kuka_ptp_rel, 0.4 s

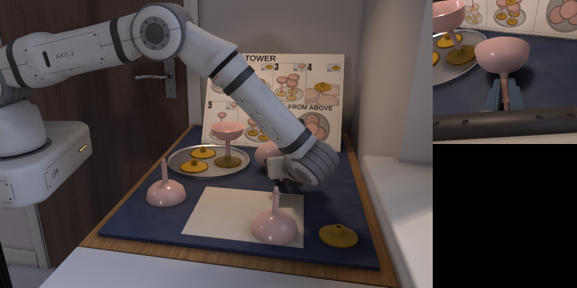R joints 10 71 65 55 85 40, 679 78 37, -21 86 -47, 97 23 -1, 11. Torso joints 553. Camera 582 -761 422, -6 93 -35, 100 6 -2

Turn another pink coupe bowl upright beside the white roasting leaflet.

PTP_REL {A1 0.00, A2 0.29, A3 -0.20, A4 0.06, A5 -0.01, A6 -0.11}
GRIP(23.7)
